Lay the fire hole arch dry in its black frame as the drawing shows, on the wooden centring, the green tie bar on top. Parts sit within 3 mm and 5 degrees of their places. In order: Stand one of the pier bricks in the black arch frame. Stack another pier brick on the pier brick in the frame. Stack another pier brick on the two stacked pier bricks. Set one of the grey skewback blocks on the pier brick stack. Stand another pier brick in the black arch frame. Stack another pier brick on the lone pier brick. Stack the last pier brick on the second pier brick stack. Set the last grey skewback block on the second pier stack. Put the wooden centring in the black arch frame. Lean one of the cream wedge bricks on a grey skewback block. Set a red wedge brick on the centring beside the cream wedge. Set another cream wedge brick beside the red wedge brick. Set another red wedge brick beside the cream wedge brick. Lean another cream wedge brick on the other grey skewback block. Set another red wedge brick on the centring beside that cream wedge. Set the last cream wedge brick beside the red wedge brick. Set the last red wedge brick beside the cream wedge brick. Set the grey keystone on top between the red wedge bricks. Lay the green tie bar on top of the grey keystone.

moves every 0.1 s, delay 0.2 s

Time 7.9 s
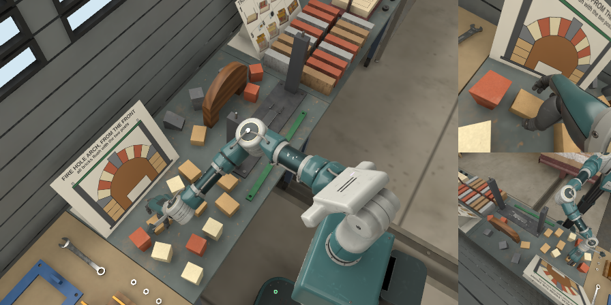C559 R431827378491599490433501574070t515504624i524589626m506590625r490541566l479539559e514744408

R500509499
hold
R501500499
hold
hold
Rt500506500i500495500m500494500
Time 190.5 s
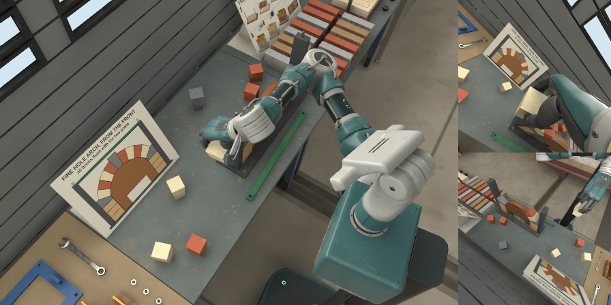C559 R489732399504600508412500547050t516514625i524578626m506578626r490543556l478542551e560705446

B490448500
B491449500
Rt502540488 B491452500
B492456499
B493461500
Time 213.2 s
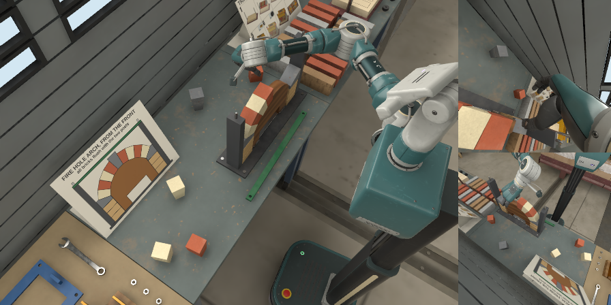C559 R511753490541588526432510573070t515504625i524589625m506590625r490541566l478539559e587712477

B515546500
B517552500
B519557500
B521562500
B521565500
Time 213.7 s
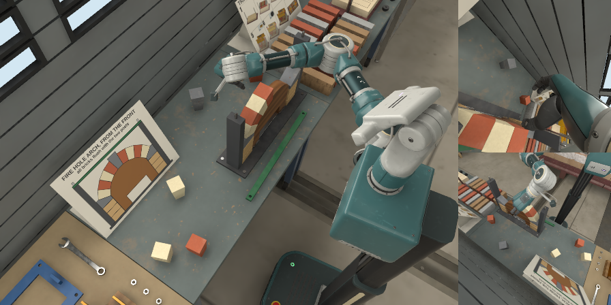C559 R495753472541588526432510573070t515504625i524589625m506590625r490541566l478539559e569712459

B522568500
B523571500
B524573500
B524573500
B524573500
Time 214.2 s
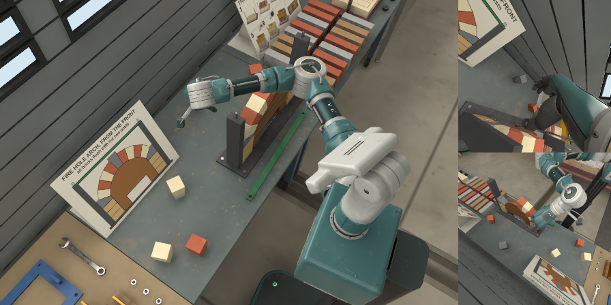C559 R470753447541588526432510573070t515504625i524589625m506590625r490541566l478539559e544712433

B524572500
B524570500
B522567500
B521564500
B519560499
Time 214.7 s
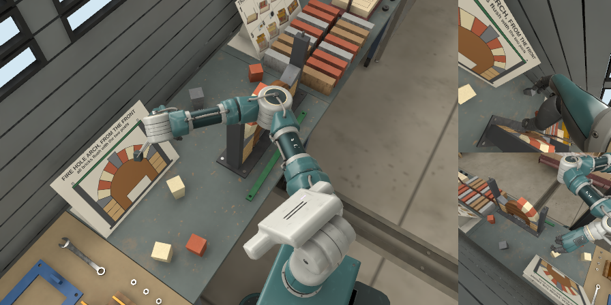C559 R442753419541588526432510573070t515504625i524589625m506590625r490541566l478539559e518712406

B518555499
B516549500
B514543500
B512536500
B510529500
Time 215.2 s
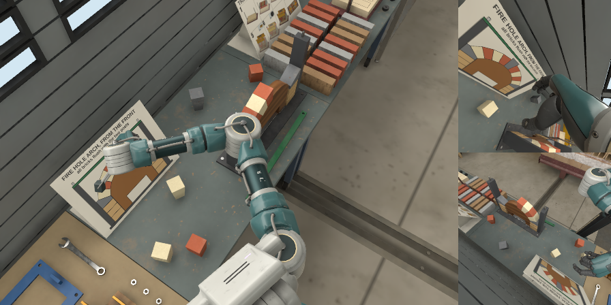C559 R422753398541588526432510573070t515504625i524589625m506590625r490541566l478539559e498712386

B507521500
B505514500
hold
hold
hold
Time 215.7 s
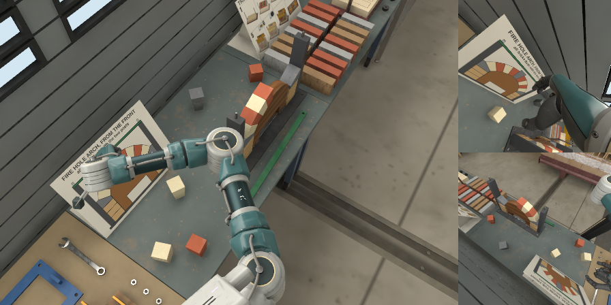C559 R413753389541588526432510573070t515504625i524589625m506590625r490541566l478539559e491712378

hold
hold
hold
hold
hold
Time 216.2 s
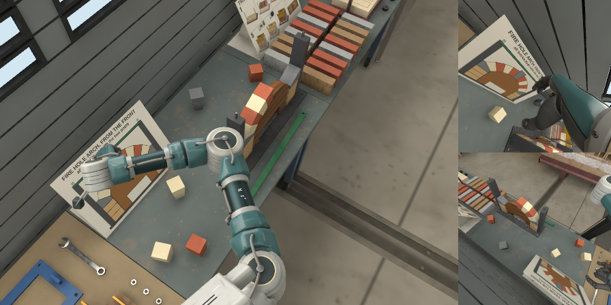C559 R413753390541588526432510573070t515504625i524589625m506590625r490541566l478539559e490712378

hold
R510512504
R518526509501500499500
R521538511505502496500
R517541508510504493500
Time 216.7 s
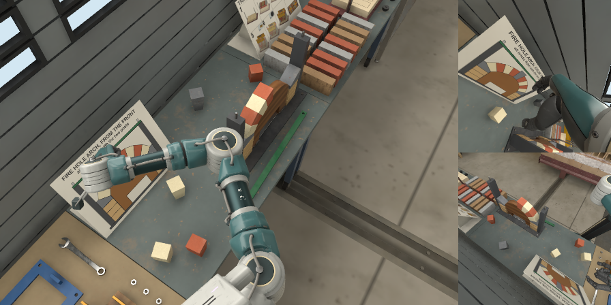C559 R415756391541587526432510573070t515504625i524589625m506590625r490541566l478539559e494714379

R512547506513505491500
R510550505513505490500e483519493
R512551507512506490500e483520492
R515549509512506490500e484522491
R519548511511506490500e485523490
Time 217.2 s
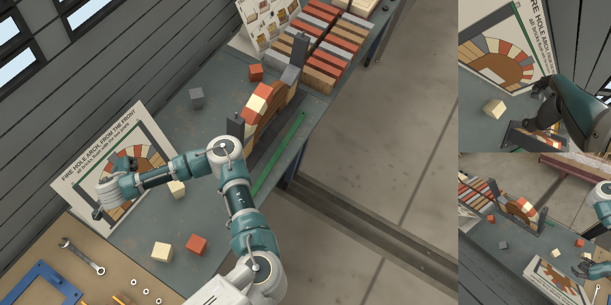C559 R423779396555575537439506579070t515504625i524589625m506590625r490541566l478539559e489723377

R520547511511506489500
R522545512510507489500
R522544513510506489500
R519538511508505490500
R514531507506504492500
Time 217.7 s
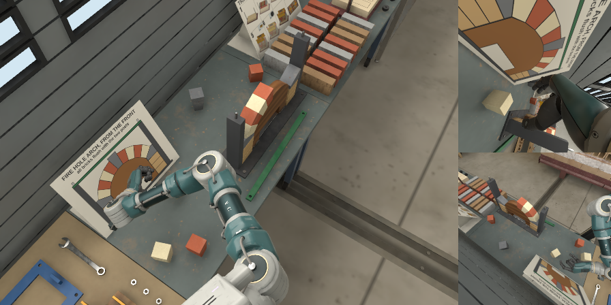C559 R433803403572556541450502586070t515504625i524589625m506590625r490541566l478539559e482735370

R508517503
R503506500501501499500
R501499499
hold
hold
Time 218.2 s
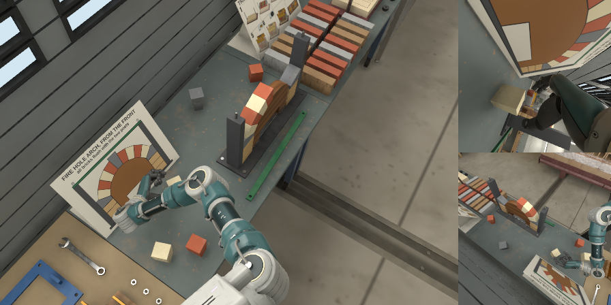C559 R438813406579546541454500589070t515504625i524589625m506590625r490541566l478539559e479741366

hold
hold
R500499499
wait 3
R505511502
R509523504500501500500
R512529505
R510526504e496512491
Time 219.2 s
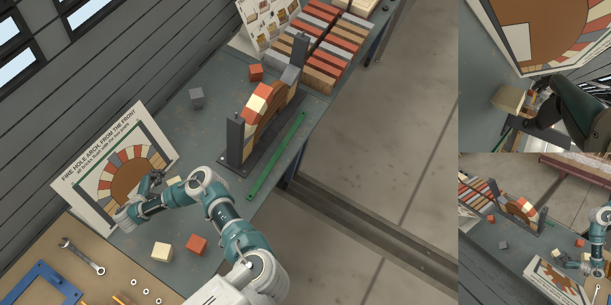C559 R439816407579546540454500589070t515504625i524589625m506590625r490541566l478539559e479744365

R509522503
R507517501
R504509500
R502502500
hold
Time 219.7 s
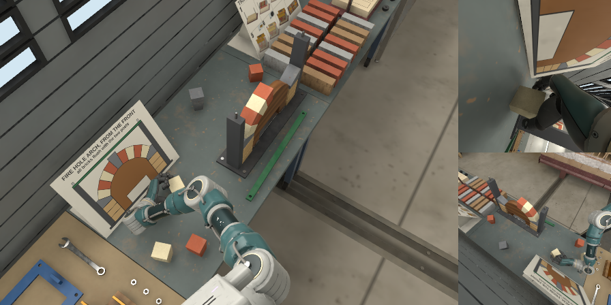C559 R444828409580545540455500589070t515504625i524589625m506590625r490541566l478539559e478749362

hold
Rt500505500i500495500m500494500
Rt500510500i500489500m500489500
Rt500511500i500489500m500488500
Rt500510500i500488500m500488500
Rt500501500i500500499m500499500
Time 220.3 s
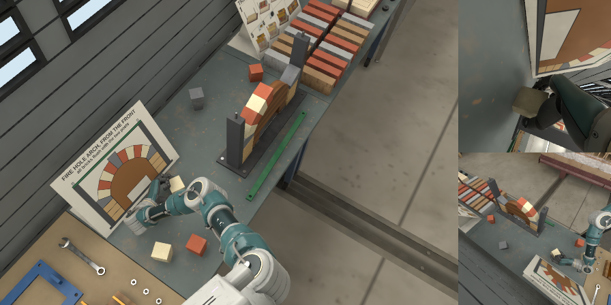C559 R444828409580546540455500589057t515510625i524582626m506582626r490541566l478539559e478749362

Rt501513498i499495499m500494498r500500499l501500499
Rt502529494i499488498m500488496r500500497l501500497
Rt503539489i499481497m500482494
Rt503537490r500500497
Rt503539489i498479496m499479494r500500497l500500498
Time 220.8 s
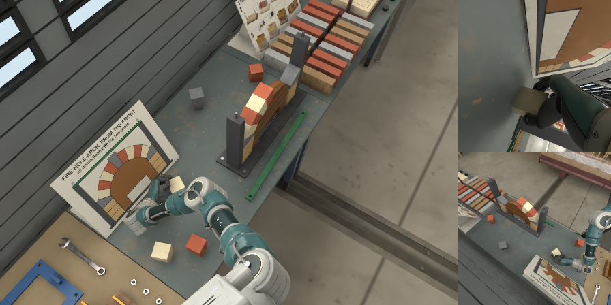C559 R444828409580546540455500589050t515514624i524579625m506579625r490541564l479539558e478749362

Rl500500498
Rr500500497l501501498
Rr500501497l501501498
R501497499
R501489502r500501497l500500498
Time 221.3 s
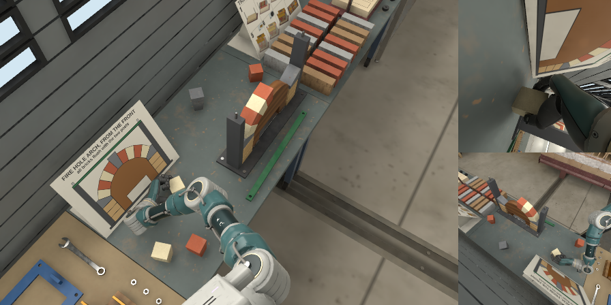C559 R444828409580546540455500589050t515514625i523578625m506579625r490540560l479540554e478749362

R502479506
R503468514499498503500
R505462521497496506500t502540488r499501499l500501499
R507457528495494509500
R508456532493492510500e540463526
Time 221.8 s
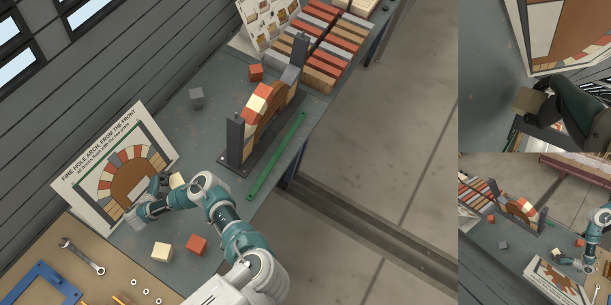C559 R444820413578548541453500588050t516514625i523579625m506578625r490541557l479540552e485741369

R507456535492491512500e543463522
R507458536492490512500e544466516
R508460537491490512500e543470511
R509461539491490512500
R508463541490490512500
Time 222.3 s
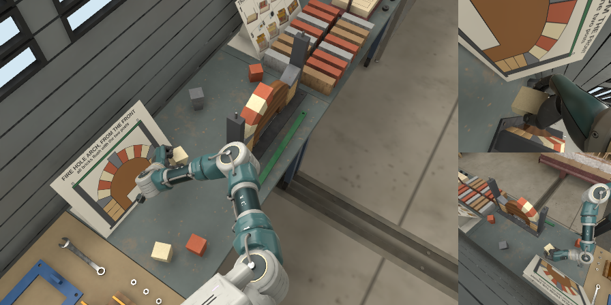C559 R447800431560567544440501580050t516514625i523579625m506578625r490542556l478541551e507723379

R508465543490490511500
R509467544490491510500
R509470545491491509500
R508475545492492509500
R507480542493493507500t501539488r500501499
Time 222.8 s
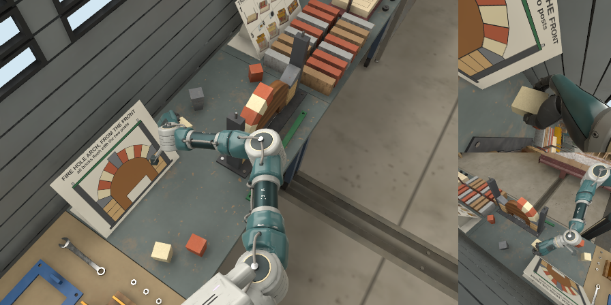C559 R451783453538584539428501569050t516514625i523579625m506578625r490542556l478541551e520715380

R505487526496496504500
R501493508499498502500
hold
hold
hold
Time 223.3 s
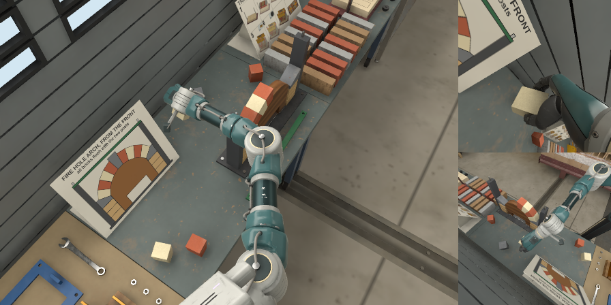C559 R452777467528590534422500563050t515514624i523579625m506579625r490543556l478541551e517714380

hold
hold
R501500497
hold
hold
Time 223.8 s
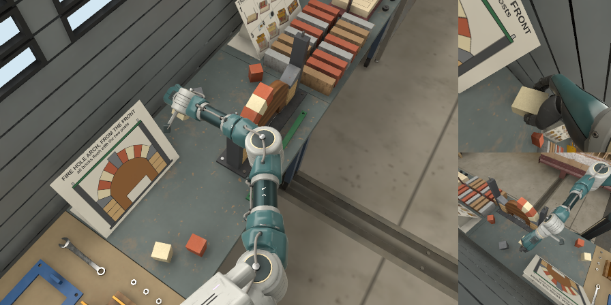C559 R453777467528590535422500563050t515514624i523579625m506579625r490543556l478541551e517714380

hold
hold
B499497500
B496492500
R501498497 B493486500
B491481500
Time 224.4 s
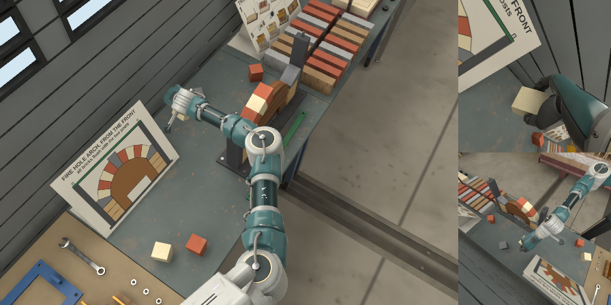C559 R453778468528590535422500563050t515514624i523579625m506579625r490543556l478541551e518714381

B488476500
B486471500
B483466500
B482462499
B480459499
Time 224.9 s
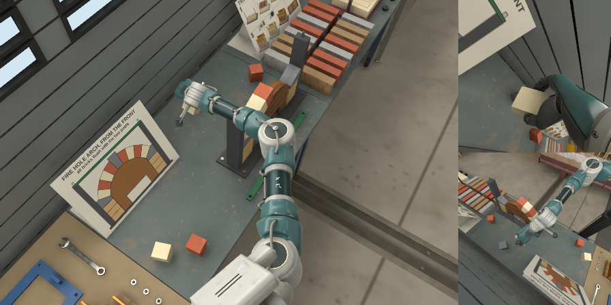C559 R465778476528590535422500563050t515514624i523579625m506579625r490543556l478541551e530714390

B480457500
B478455500
Rt501539488m500480494 B478454500
B477453500
B477454500
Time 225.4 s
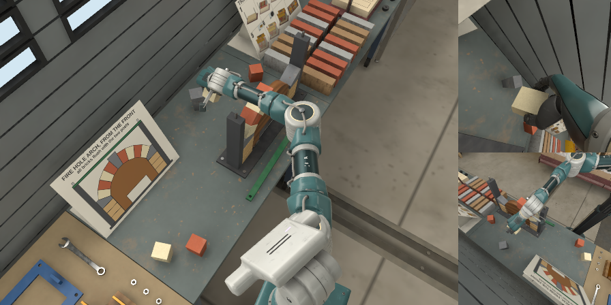C559 R484778491528590535422500563050t515514624i523579625m506579625r490543556l478541551e549714405

B477454500
B479456499
B480458499
B481461500
B482464500
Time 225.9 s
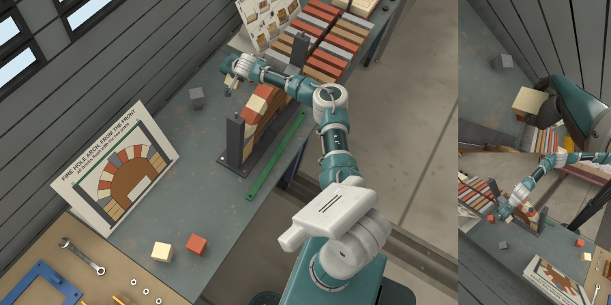C559 R505778507528590535422500563050t514514624i524578625m506579625r490543556l478541551e569714420

B485468500
B487473500
B489478500
B491483500
B495488500
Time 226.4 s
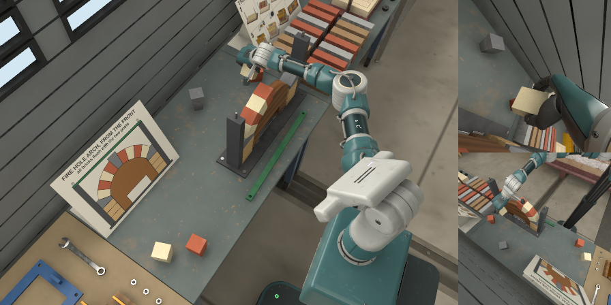C559 R518778518528590535422500563050t514514624i524578625m506579625r490543556l478541551e583714431

hold
hold
Rt504539488
hold
hold
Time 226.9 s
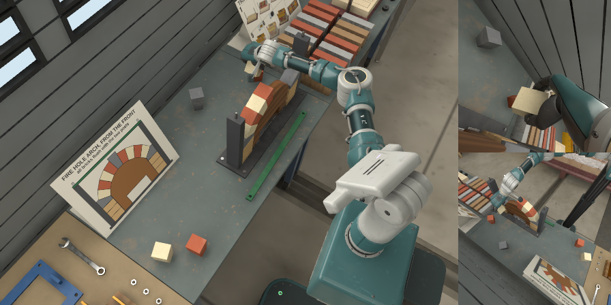C559 R520778519528590535422500563050t514514624i524578625m506579625r490543556l478541551e585714433

hold
hold
hold
hold
R507502499499500501500
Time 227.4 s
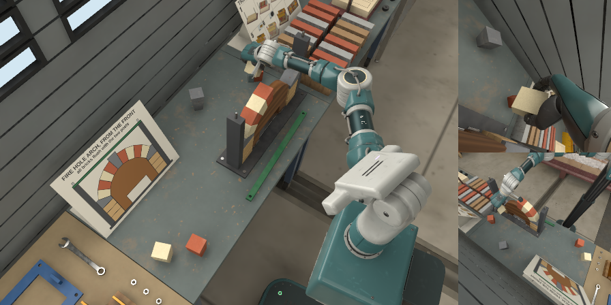C559 R521778520528590535422500563050t515514624i524578625m506579625r490543556l478541551e585714433

R516505503497501503500
R526497510492501506500
R530486513489500509500
R539483509489499509500
R548491501491497508500
R553502493494496506500
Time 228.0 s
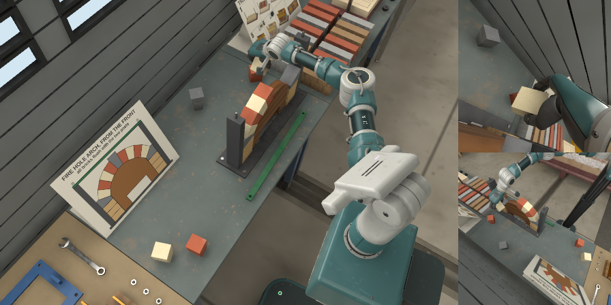C559 R531777524519595524422500563050t515514624i524578625m506579625r490543556l478541551e590714432

R551511487495496504500
R541516485496496503500
R530515487497497502500
R516509492498498501500
hold
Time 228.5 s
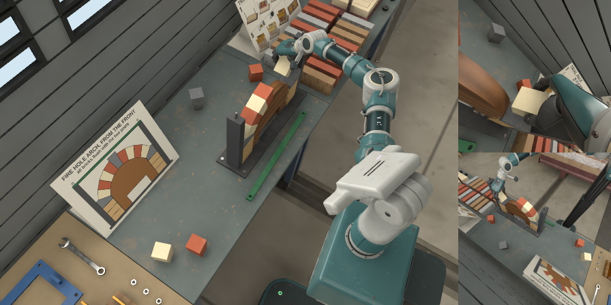C559 R554781520510598516418499558050t515514624i524578625m506579625r490543556l478541551e606711429

R500498497
hold
hold
hold
hold
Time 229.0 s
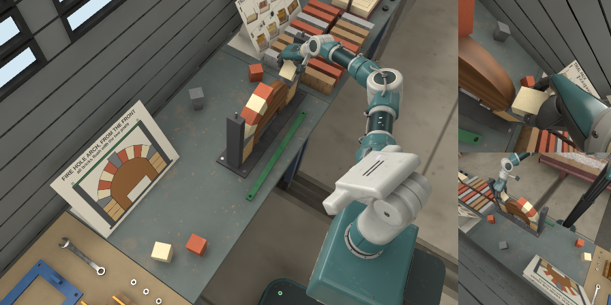C559 R556783520509598515418499557050t515514624i524578625m506579625r490543556l478541551e606711429

R501497497
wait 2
R498503498
R497509498499501501500
R496512498
R497510497
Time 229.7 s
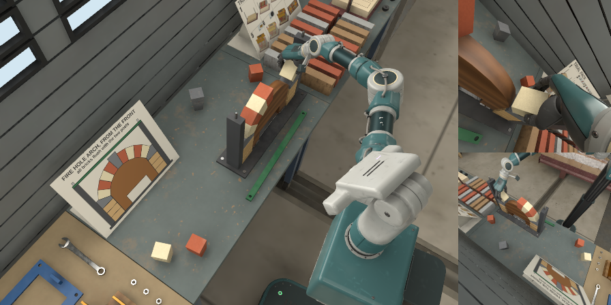C559 R556784520509599515418499557050t515514624i524578625m506579625r490543556l478541551e605712429

R499506497
R500504496
R501502497
R501502498
hold
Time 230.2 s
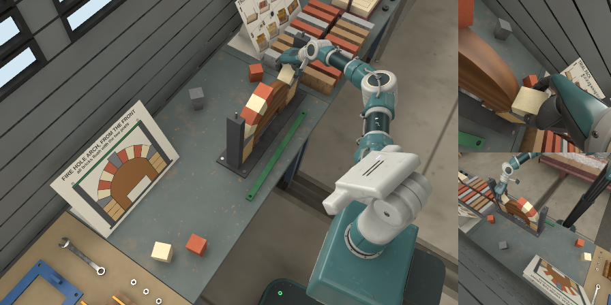C559 R555789520508599514418499558050t514514624i523578625m506579625r490543556l478541551e603714429

hold
R500498498
R500496498
hold
R500496497
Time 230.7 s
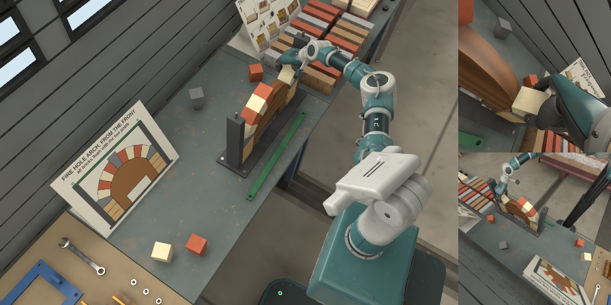C559 R555789520508599513418499558050t515514624i523578625m506579625r490543556l478541551e602715429

Rt504540489
hold
hold
hold
hold
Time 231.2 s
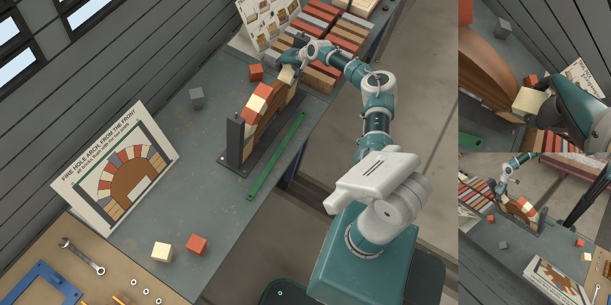C559 R555789520508599514418499558050t515514624i523578625m506579625r490543556l478541551e603714429

R499496498
hold
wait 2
R501499497502500499500
R501500497503500498500
R501501497
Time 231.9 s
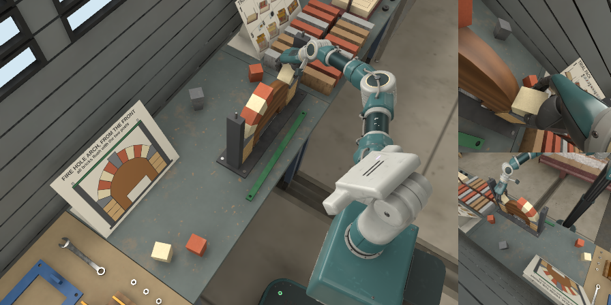C559 R555789520509599514418499558050t515514624i523578625m506579625r490543556l478541551e603714429

R500502497
hold
hold
R500498498
hold
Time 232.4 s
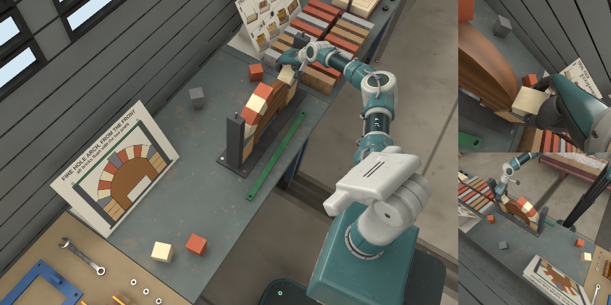C559 R555790520510598516418499558050t515514624i523578625m506579625r490543556l478541551e603714429

hold
hold
R500497497
hold
hold
hold
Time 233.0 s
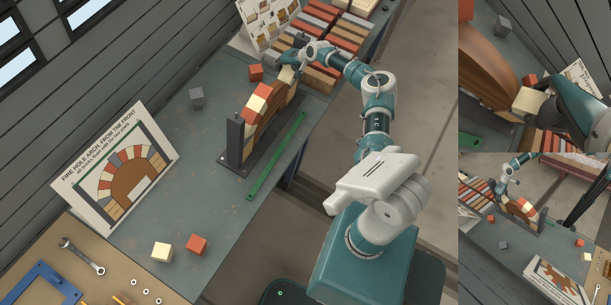C559 R555790520510598516418499558050t515514624i524578625m506578625r490543556l478541551e603714429

Rt504538490i499481497m499481494
R500499497t502519497i500491499m499490498
Rt500499500i499500500m501500500
Ri500501500m500501500
Rt500499500i500502500m500502500
Rt500499500i500502500m500502500
Rt500498500i500503500m500503500
Rt500491500i500508500m500508500r500499502l500499503
R500498498i500510500m500509500r500498506
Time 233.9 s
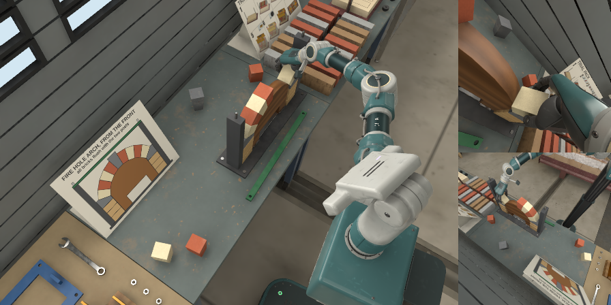C559 R555790520510598516418499558056t515511624i524581625m506581626r490543556l478541551e603714429

Rt500494500i500506500m500506500r500499505l501497504
Rt500499500r500499503l501499505
Rt500501500i500499500r500498503
Rr500498503
Rr500499503l500500502
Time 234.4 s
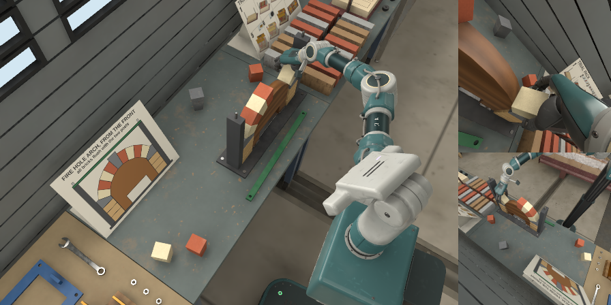C559 R555789520510598516418499558072t515503625i524590625m506590626r490541561l479539557e603714429

hold
Rr500501502
R500497497
R497489496
R492479494501501500500
R480470491
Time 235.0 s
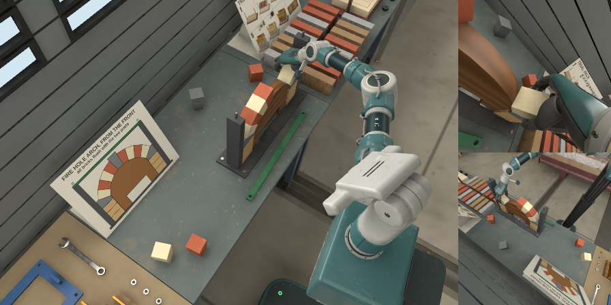C559 R555788520510598516418499558071t515504624i524589625m506590626r490540566l478539559e603714429

R468467488
R455469485501499500500
R448475482502497499500
R445481479502497498500
R446485477502497498500
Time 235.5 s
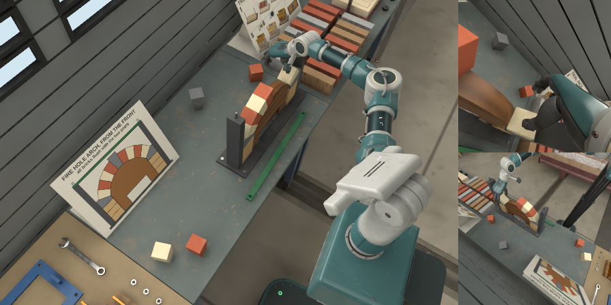C559 R538774515510598518418498557071t515504624i524589625m506590626r490540566l478539559e603711430

R447489474502497499500
R447492471502497499500
R449495468502498499500
R450496465503498498500
R453499462503497498500e475503503
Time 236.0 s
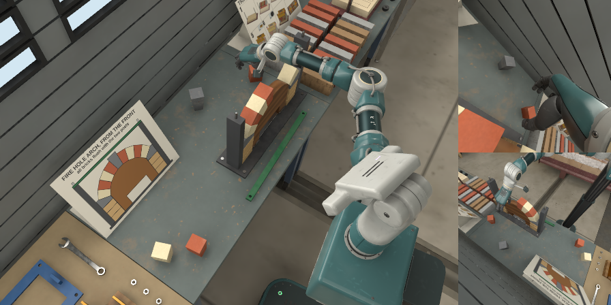C559 R510770503512597521415499553071t515504624i524589625m506590626r490540566l478539559e592714432

R455501458503497498500e476503502
R458503456503497499500e478504501
R461505453503497499500
R465506451503498499500
R467508448503498498500
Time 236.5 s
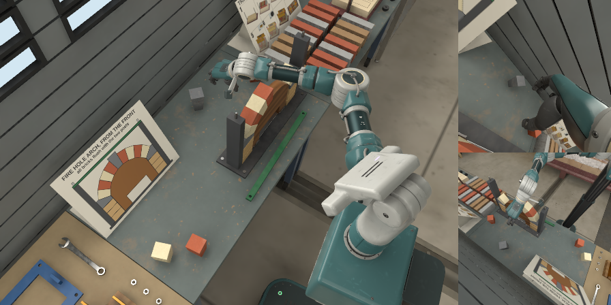C559 R488771483514595527413499549071t515504625i524589625m506590626r490540566l478539559e581716433

R470509447503498498500
R473510446503498498500
R476511445503498499500e475509496
R479512444503498499500e474509495
R482512443503499499500e473509494
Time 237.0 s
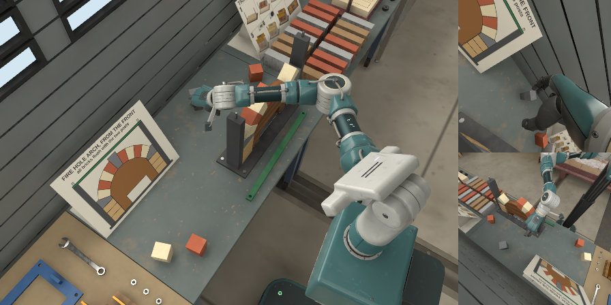C559 R473776457516593532411500546071t515504625i524589625m506590626r490540566l478539559e569721432

R484513442503499498500e471513492
R486513442503499498500e472513491
R488515441503499498500e469515488
R490515441503500499500e470514487
R493516441503500499500
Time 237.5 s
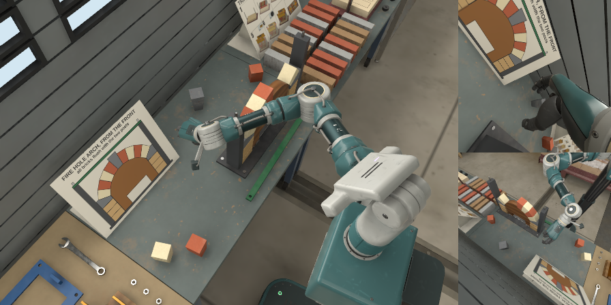C559 R464783429518591537410500545071t515504625i524589625m506590626r490540566l478539559e555726428

R495516441503500499500
R497516441503500498500
R498516441503500498500e467517476
R499517441504500498500e468517474
R501517441e469518471
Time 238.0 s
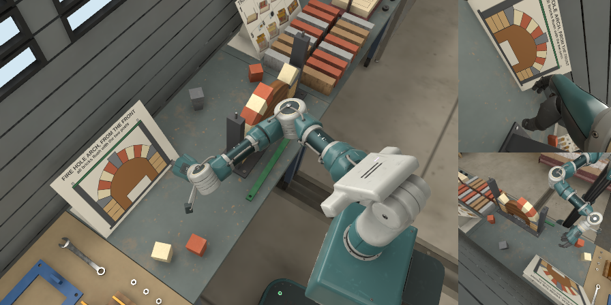C559 R461791400521588542411500545071t515504625i524589625m506590626r490540566l478539559e539735418

R502518441503500499500e471520468
R503518442503500499500e473520465
R504520442503500498500e474521461
R505520443504500498500e476521458
R506520445504500498500e479520456
